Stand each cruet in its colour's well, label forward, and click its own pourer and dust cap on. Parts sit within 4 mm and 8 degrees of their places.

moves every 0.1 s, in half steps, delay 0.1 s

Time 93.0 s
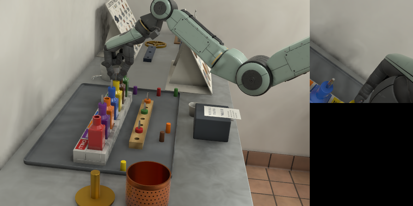C524 R477613552493600501401493511000t519545647i522565650m508554576r486551568e578593513

hold
R499516498t501503499i501496498
R497502500t500499500i500499500
R497500500i500501500
R500496500
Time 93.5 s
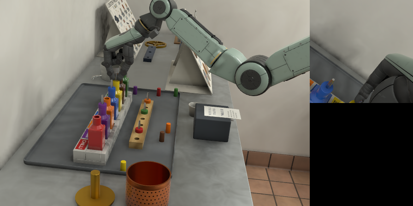C524 R476613552495600501401495511000t519544648i522566650m508554576r486551568e577593513

R502482499t500499500i500501500
R504462499i500501500
R521442502t500495500i499505500m500500501r500500501
R544440505t501491501i499510500m500501504r500498505
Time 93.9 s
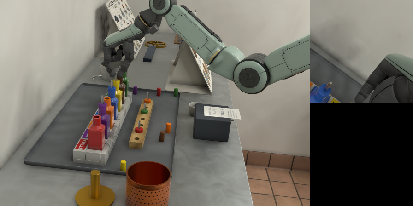C524 R477608552495600501401495511000t519543648i522567650m508554576r486551568e577591514

R569482509m500499508r500499506
R587534510t501496501i499506500m500499505r500499506
R583572508m500498507r500499506
R565588507r500499505
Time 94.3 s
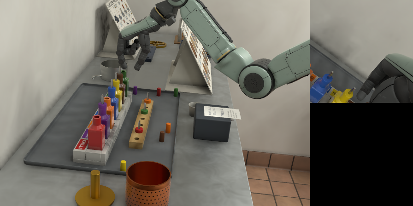C524 R493607554494600501401494511011t519535649i521577650m508553583r486550574e587602514

R541594505m500499505r500499504
R521588502m500500503
R510568500
R503544500r500500501
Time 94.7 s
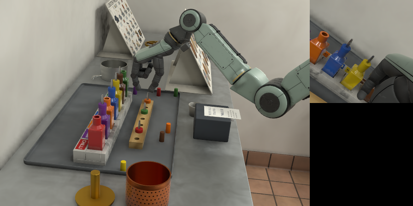C524 R501627554495600500401495511011t520535649i521577650m508552589r486549579e596610509

R500520500
Rm500500501
hold
hold
R500514500t500504500i501496500
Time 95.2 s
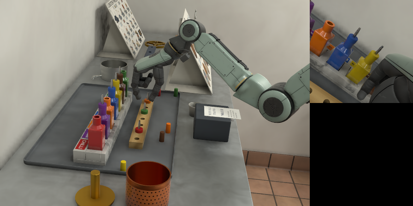C524 R501631554495600501401495511011t520535649i521577650m508552590r486549580e597611509

R500526500t500505500i501494500
R500532500t500505500
R500528500t499505500i500494500
R502520499t499505500i500494500
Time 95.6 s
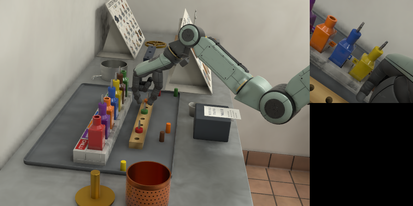C524 R501636554495600500401495511003t520540649i522572650m508552590r486549580e598612508

R502512499t500505500i501494500
Rt500505500i501494500
Rt500501500
Rt501504499i501495498m500500499r500500499
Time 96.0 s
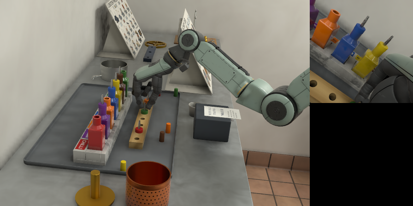C524 R501638554495600501401495511000t519544649i522567651m508552590r486549580e599613507

Rt501508497i501491496m500500496r500500496
Rt501510496
Rt501511497i501490497m500500496r500500496
R500496500m500500496r500500497
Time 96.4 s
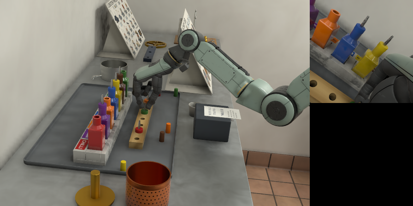C524 R501638554495600501401495511000t519545648i522566650m508552586r486549576e599613507

R500480500t502509498m500500496r500500497
R497458502m500500496r500501497
R490432513
R482412526m500500496r500501497
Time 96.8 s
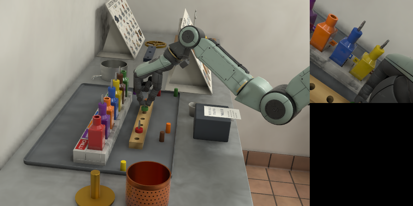C524 R501632555495600501401495511000t519545649i522566651m508552581r486549572e596610510

R468410544
R455420561t501508498i501491497m500500497r500501497
R448430574t501507498i501492497m500501498
R446438578t501508497i501491497r500501498
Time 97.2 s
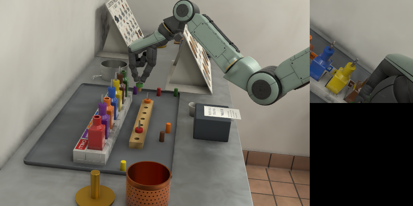C524 R493613566495600500401495511000t519545649i522565651m508552578r486550569e584594522

R448450571t502510497i502491497m500501499r500501499
R455464563i502490497m500501499
R469488546
R482510526
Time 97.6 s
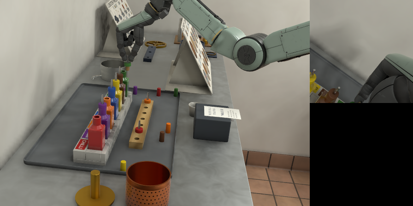C524 R482603581496600500401496511000t519545649i522566651m508554576r486552568e577575531

R490516510
hold
hold
hold
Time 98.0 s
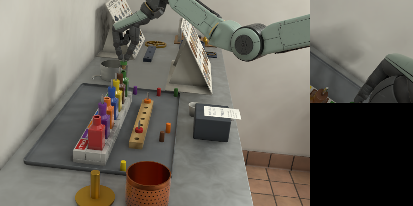C524 R480606583495600500401495511000t519545649i523565651m508554576r486552568e576575531

R500508500
R498518501
R498524501
R500522500
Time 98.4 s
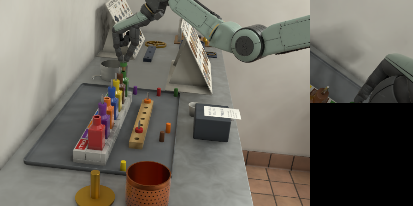C524 R480608583495600501401495511000t519545649i523565651m508554576r486552568e577575531

R502516499
R503514500
R502518499
R500524500
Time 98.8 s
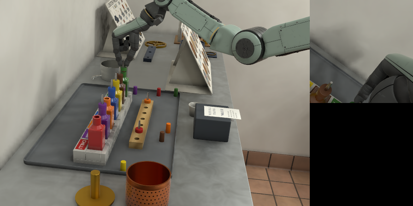C524 R480612583495600501401495511000t519545649i523565651m508554576r486552568e577577531

R500532500
R500538500
R500536497
hold
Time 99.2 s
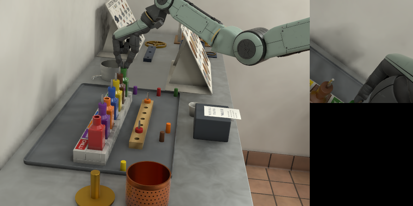C524 R480613584494600501401493511000t519545648i523565651m508554576r486552568e578577530

hold
hold
R499516498t501504499i501495498
R499502498t500499500i500499500
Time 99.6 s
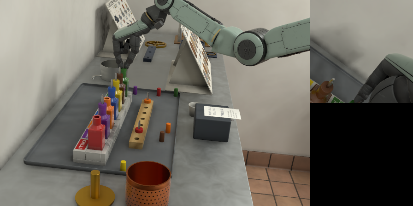C524 R480613583494600501401494511000t519546648i522566651m508554576r486552568e578577530

R497498500i500501500
R500494500
R502474499t501500500i500501500
R506454498t500499500i500501500
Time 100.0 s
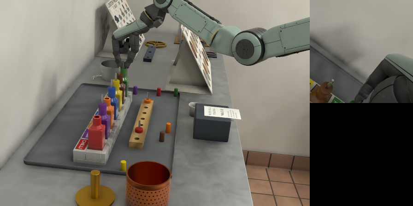C524 R480611583495600501401495511000t518544649i522567651m508554576r486552568e577577531

R528452491t500495500i499505500m500500501r500500501
R552466486t501492500i499509499m500499506r500498505
R567490483t501491500i499509499m500497506r500499506
R579536479t501495500i499506499m500499509r500499506
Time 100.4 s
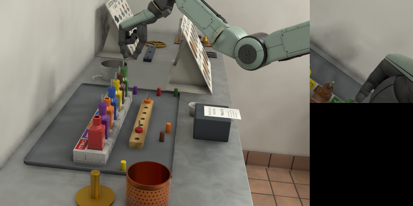C524 R490603581494600501401494511008t519537649i522574650m508553581r486550572e582584530

R579580479i499503500m500501505r500499506
R558606484m500501505r500498505
R534608492r500499504
R515584496m499500503
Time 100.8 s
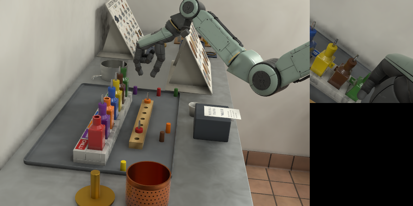C524 R503624577494600501401494511011t519535649i521578650m508553587r486548578e594600523

R504552499
R502524499m500500502
hold
hold
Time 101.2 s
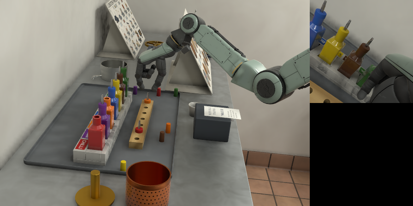C524 R503631577495600501401495511011t519535649i521578650m508553589r486549579e595603522

hold
R498512501t500502500i500497500
R498526501t500505500i500495500
R500532500i501495500
R500528500t500504500i501494500
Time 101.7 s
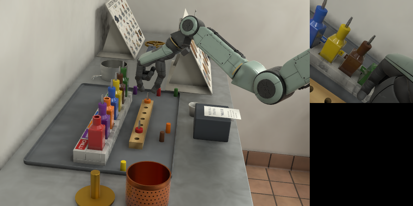C524 R503634577495600501401495511007t520538649i521574650m508553590r486549579e596603521

R502520499t500504500i501495500
R500510500t500504500i501495500
R500504500t500504500i501494500
Rt500504500i500495500
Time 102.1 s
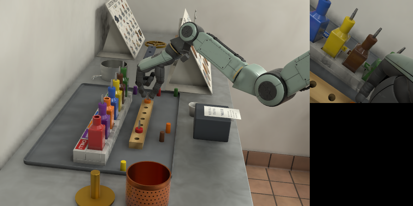C524 R503638577495600501401495511000t520542649i522568650m508553590r486549579e596604521

Rt500504500i500494500
Rt500503499i500497499
Rt500506498i501493497m500500497r500500498
Rt501509497i502491496m500499496r500500496
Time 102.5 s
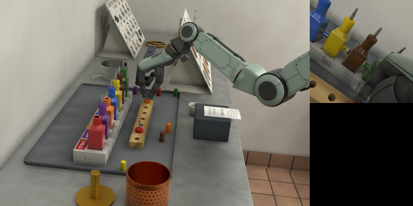C524 R503638577495600501401495511000t520543649i522566651m508553590r486549579e596604521

R500498500
R499480498t501510497i501491497m500500496r500500497
R501456494m500500496r500500497
R502432473i501491497m500500496r500500497
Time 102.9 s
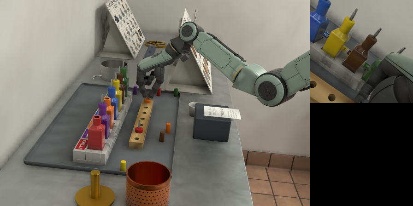C524 R503635577495600501401495511000t519544649i522565650m508552584r486549575e596603521

R502420449t501506498i501493498m500500496r500501497
R499428421t501507498i501492498m500500496r500501497
R494442402t501508498m500500496r500501497
R483456390t502509498i502490497m500501497r500501497
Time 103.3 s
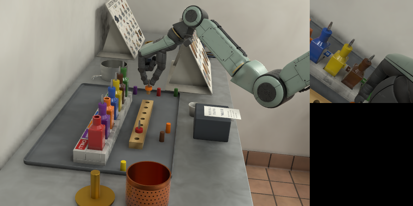C524 R503621567494600501401494511000t519544648i522565651m508552580r486550571e595605517

R472464389m500501498
R458468394m500501498r500501498
R444468402t501509497m500501499
R432470409
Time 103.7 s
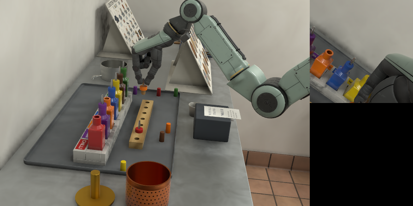C524 R496611541495600501401495511000t520544649i523565651m508553576r486551568e588606505

R423472417
R420476430t501508498i501492497r500501500
R427480445t501507498i501493497
R445490463t501508497i501492497
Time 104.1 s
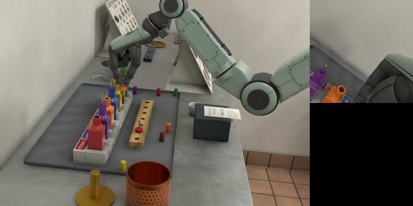C524 R479606523496600501401496511000t519544649i522565651m508554576r486552568e576599498

R467502482t501509497i501491497
R485504494
Rt501508498i501492497
Rt501505499i501494498m500500501r500499501
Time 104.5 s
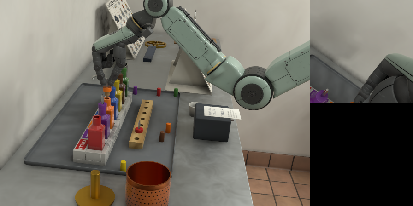C524 R473605519495600501401495511000t519545648i522565650m508554576r486552568e574597497

Rt501504499i500496499m500499503r500499502
R500502500m500499504r500498503
R500510500i501495499r500499503
R501518502m500500502r500499503
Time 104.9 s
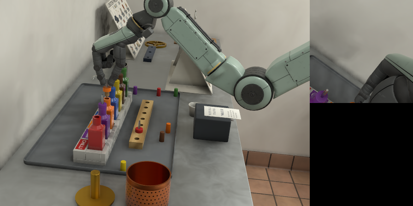C524 R473606519495600501401495511000t519544649i522566651m508553579r486550570e574597497

R501522502
R500520500
R502522499t502505499i501494498m500500501
R500520500t502505499i501493498m500499500r500500499
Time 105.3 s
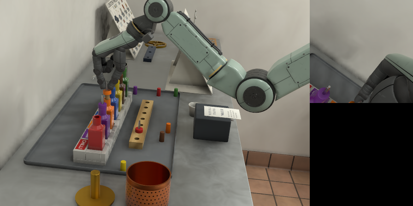C524 R473609520494600501401494511000t519545648i522566651m508553581r486550572e575599497

R500530500t502506498i501492497m500500499r500501498
R500542500t502507498i501491496m500501497r500501497
R499554498t502507498i502489496m500500497r500501497
R498562497m500501497
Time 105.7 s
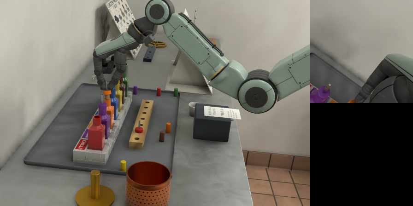C524 R473611520494600501401494511000t518547647i522567651m508554579r486551570e577600496

R499544496r500501498
Rm500501498
R500536490
R498520484
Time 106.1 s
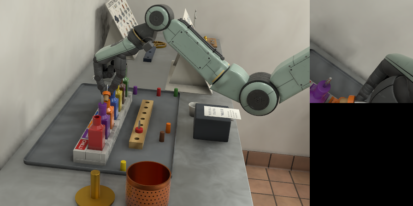C524 R473616522494600501401494512000t517549647i522565650m508554576r486552568e578601497

hold
R505504486
R501504492
R499502496
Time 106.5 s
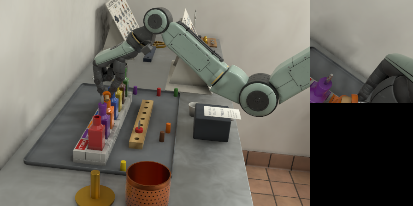C524 R473616522494600501401494512000t516549647i522565650m508554576r486552568e578601497

R502498499
R503496500
R503494500
R503494500t502505499
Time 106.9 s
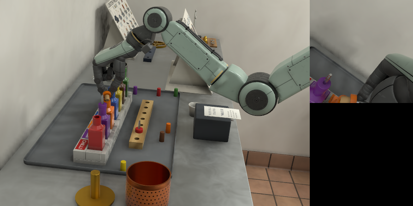C524 R473616522495600501401495511000t518548647i523564650m508554576r486552568e578601497

R501494504
R502494506t501504499i500496499
R502494506t501502500i500499500m500499502r500499502
Rm500499503r500499503
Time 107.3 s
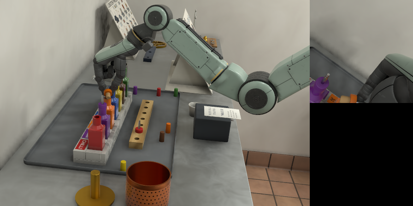C524 R473615523495600501401495511000t518547648i522563650m508554576r486552568e577600498

R501496502m500499504r500499503
R499498498t501503499i500496499m500499503r500499503
hold
hold
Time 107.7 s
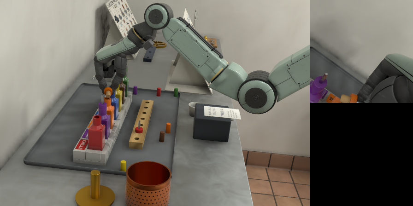C524 R473614524495600501401495511000t518547648i522564650m508553580r486550571e577600498

hold
R502494499505494504500
R503488498510488510500m500500501
R504488495512484513500
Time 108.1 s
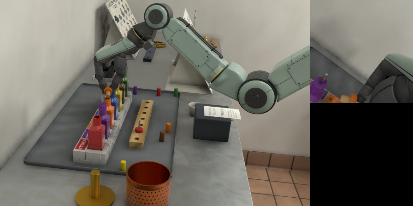C524 R473614524494600502401494509000t517547648i522563650m508552580r486550572e577600498

R504490495516482515500
R502490493519480518500
R502490493520476520500
R504492495522474523500t501504499
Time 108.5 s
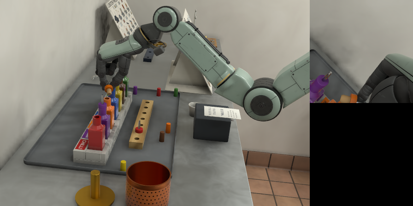C524 R473611523479597514402480491000t517547648i522563650m508552581r486550572e584606496

R505494494524472525500
R505496494525470526500t501505499i501496499
R504496495525470526500t500506498i501495498m500501499r500500499
R504498495526468528500t500507498i501494498m500501497r500501498
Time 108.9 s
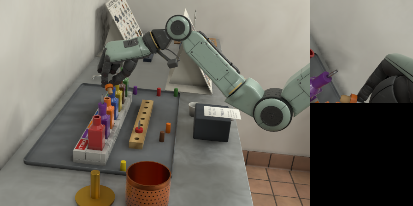C524 R473609522456587524413466465000t517547648i522564650m508552581r486550572e592613495

R505502496528468527500t500508498i501493498r500501497
R505504496528468527500t501508497i501492497m500500497r500501497
R504504495527466530500m500500497
R503506498527468530500i501491497r500501498
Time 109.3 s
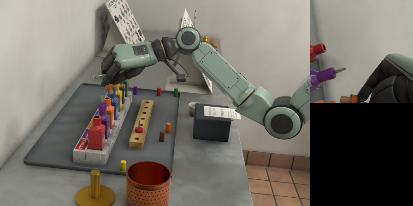C524 R473608521433569527433460438000t516548648i522563650m508553578r486551569e600617495

R503506498526470528500t501508498i501492498
R502506499526470525500
R502506499525470524500
R503506500522472523500
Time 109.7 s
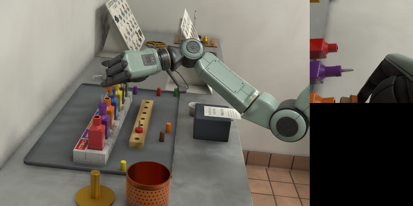C524 R473608520415548521458463417000t516547648i522562650m508553576r486552567e603618497

R502506499521474522500
R500504500520478520500
R500504500518480517500t502508498i501494498m500501500
R500504500515484514500t502507498i501495498
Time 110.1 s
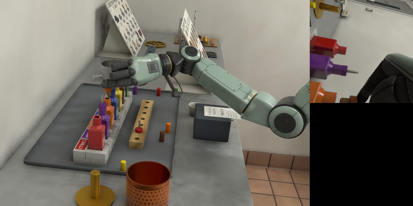C524 R473609519405531511480472406000t516547648i522562650m508553576r486552567e602617500

R500504500512488509500t503504499i500497499m500500502r500499501
R500502500506492505500m500499503r500499503
Rm500499504r500498504
Ri501496499m500499503
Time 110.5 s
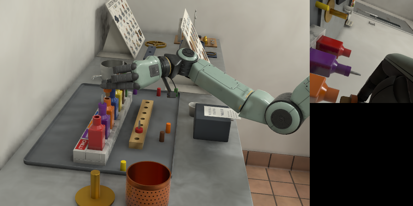C524 R473609519403524505490478403000t517547648i522563651m508553578r486551569e600616502

hold
hold
R500502500497500502500
R500502500492500503500
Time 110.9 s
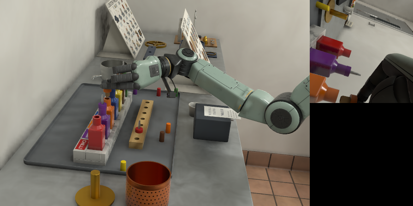C524 R473609519403524505490478403000t517547648i523563651m508553580r486550571e601616502

R502504499491500504500
R502504499494500505500
R502506499
R500504500498500501500
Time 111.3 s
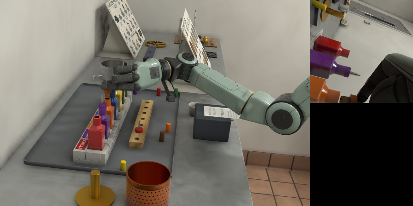C524 R473610519402521504491472404000t517547648i523563651m508553580r486550571e601616501

R500506500
R500506500
R500504500
hold
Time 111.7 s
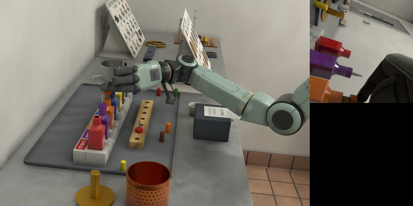C524 R473611519402521503491472404000t517547648i523563651m508553580r486550571e602616501

hold
R499504498
R499510498m500500501r500500501
R502512499
